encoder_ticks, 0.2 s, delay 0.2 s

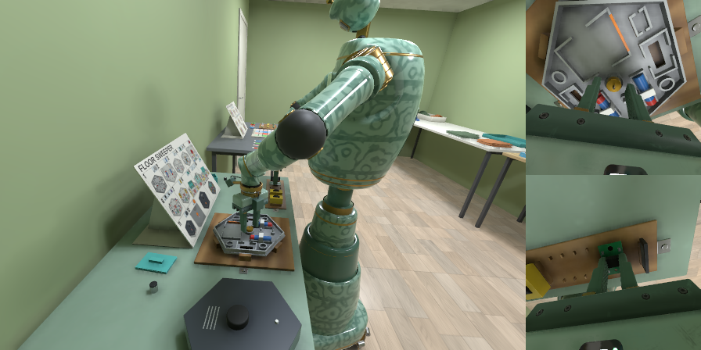R joints 52 37 -100 108 69 -82 -84, 293 -148 30, 1 1 -100, 17 -99 -1, 19. L joints 53 60 -96 111 74 -74 46, 310 297 54, -1 1 -100, -58 -81 0, 40. Torso joints 453. Base. Camera 159 947 512, 17 -91 -38, -98 -20 6
2636,2473,907,3276,2832,1109,1093,19,2647,2731,960,3306,2893,1210,2573,40,453,0,0,2048

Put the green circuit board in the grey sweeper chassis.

2660,2449,910,3320,2870,1045,1172,0,2713,2741,993,3287,3001,1158,2534,40,453,0,0,2048
